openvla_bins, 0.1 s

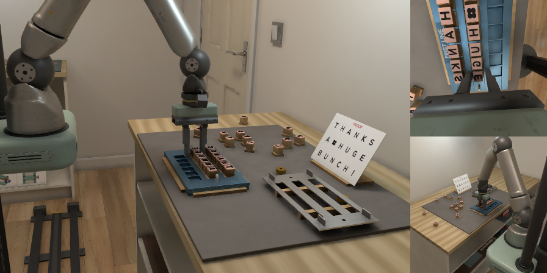R -28 35 1079, -1 97 24, -95 6 -30, 31. Base. Camera 411, 3 -95 -31

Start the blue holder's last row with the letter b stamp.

129 128 128 128 128 128 72 128 128 128
